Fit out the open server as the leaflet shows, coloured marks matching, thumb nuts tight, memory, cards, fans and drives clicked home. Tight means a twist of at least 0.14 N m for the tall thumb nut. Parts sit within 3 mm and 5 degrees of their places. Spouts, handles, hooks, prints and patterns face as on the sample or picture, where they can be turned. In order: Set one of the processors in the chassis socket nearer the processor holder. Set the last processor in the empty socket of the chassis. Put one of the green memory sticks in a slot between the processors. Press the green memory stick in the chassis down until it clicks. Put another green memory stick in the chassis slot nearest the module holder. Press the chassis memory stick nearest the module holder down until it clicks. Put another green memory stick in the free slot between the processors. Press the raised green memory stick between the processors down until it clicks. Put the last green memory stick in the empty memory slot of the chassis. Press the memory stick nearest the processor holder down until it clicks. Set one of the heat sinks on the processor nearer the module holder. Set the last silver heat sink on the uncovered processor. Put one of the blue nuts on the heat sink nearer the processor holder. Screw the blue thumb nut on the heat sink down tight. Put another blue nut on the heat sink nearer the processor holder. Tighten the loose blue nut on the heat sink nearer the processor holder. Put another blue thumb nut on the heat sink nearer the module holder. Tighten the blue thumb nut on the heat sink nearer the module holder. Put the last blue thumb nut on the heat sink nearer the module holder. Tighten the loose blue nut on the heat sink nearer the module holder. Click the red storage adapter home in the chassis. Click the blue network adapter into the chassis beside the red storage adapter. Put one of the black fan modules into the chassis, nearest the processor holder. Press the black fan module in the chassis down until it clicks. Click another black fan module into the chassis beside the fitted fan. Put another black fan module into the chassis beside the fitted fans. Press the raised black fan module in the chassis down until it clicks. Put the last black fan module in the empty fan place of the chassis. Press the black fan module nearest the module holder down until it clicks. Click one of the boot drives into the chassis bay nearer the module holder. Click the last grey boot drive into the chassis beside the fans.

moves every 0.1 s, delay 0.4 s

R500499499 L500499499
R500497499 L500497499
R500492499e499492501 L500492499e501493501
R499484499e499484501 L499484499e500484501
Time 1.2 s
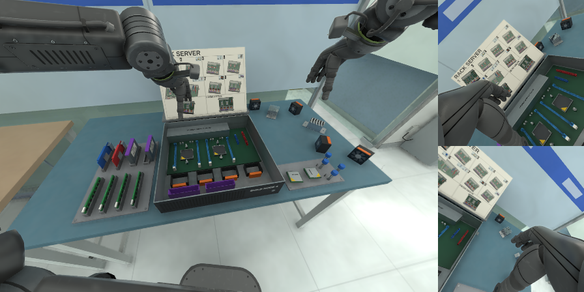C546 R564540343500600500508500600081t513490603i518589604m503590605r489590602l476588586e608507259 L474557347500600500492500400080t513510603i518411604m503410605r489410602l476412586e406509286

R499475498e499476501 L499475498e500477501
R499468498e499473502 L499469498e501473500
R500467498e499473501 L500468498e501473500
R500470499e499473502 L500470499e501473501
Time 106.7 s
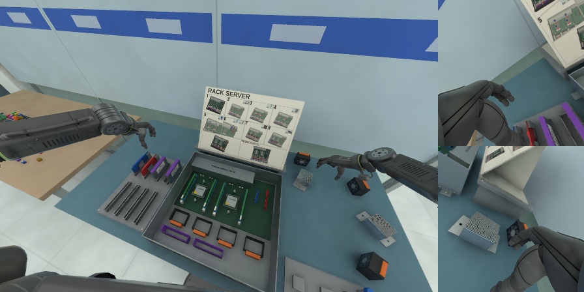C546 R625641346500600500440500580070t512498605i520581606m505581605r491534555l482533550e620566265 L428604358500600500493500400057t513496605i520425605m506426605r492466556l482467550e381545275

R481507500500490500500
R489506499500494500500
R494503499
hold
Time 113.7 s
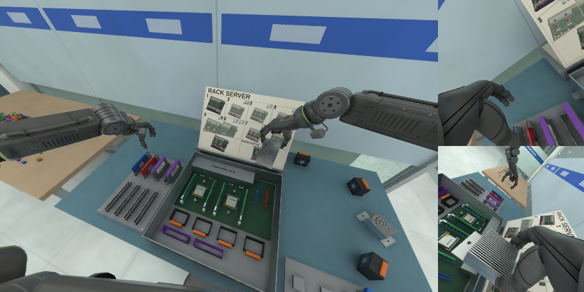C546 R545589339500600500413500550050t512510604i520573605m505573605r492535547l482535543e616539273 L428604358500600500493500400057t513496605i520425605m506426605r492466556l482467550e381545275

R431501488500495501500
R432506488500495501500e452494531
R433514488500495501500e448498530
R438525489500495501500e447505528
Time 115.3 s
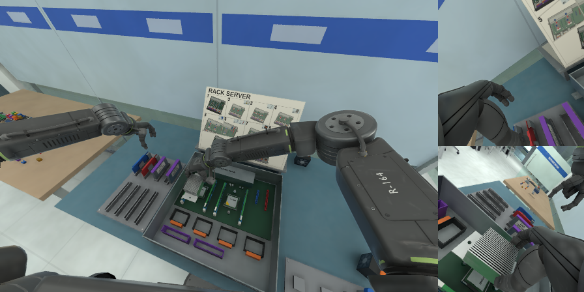C546 R478631329500600499406500533050t513510605i520573605m505573605r492536547l482535543e566552305 L428604358500600500493500400057t513496605i520425605m506426605r492466556l482467550e382545275

hold
hold
hold
hold
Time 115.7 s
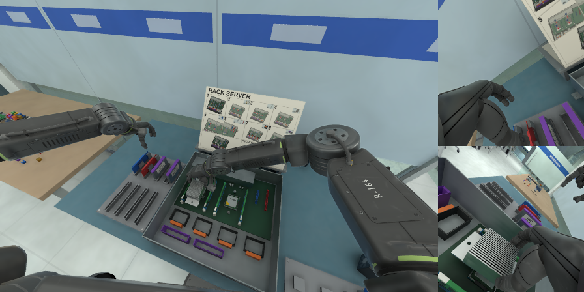C546 R479639329500600500406500533050t512510605i520573605m505573605r492536547l482535543e565561305 L428604358500600500493500400057t513496605i520425605m506426605r492466556l482467550e382545275

R502499499
Rt504531493i498484499m500485498
R502499498
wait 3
R500499499497501497500e496501500
R499501499493501493500e488505501
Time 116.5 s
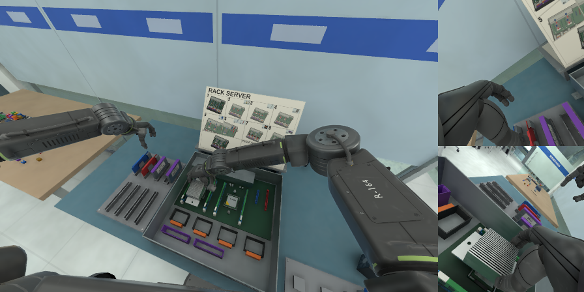C546 R479639329500600500406500533050t513510605i519573605m506573605r492536547l482535543e565561305 L428604358500600500493500400057t513496605i520425605m506426605r492466556l482467550e382545275

R498502498489502489500
R497503497487502487500
R497502497489502489500
R499503498
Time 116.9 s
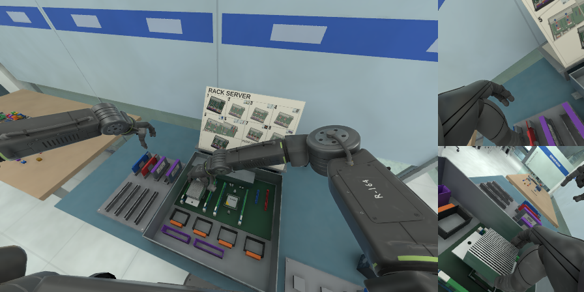C546 R479639329501600499406501534050t513510605i519573606m506573605r492536547l482535543e565561305 L428604358500600500493500400057t513496605i520425605m506426605r492466556l482467550e382545275

R500504498
R501504499
R501505499
R501505499t501531492
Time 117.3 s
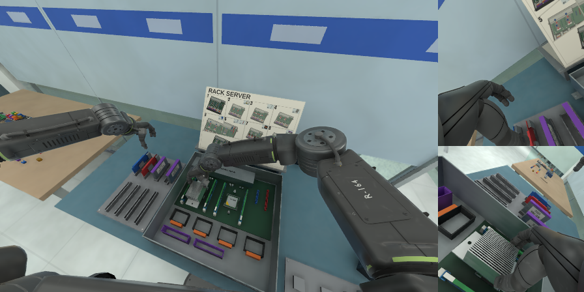C546 R478641328514598486408518535050t513510605i519573606m506573605r492536547l482535543e558563305 L428604358500600500493500400057t513496605i520425605m506426605r492466556l482467550e382545275

R501506499
R501506499
R501498498
hold
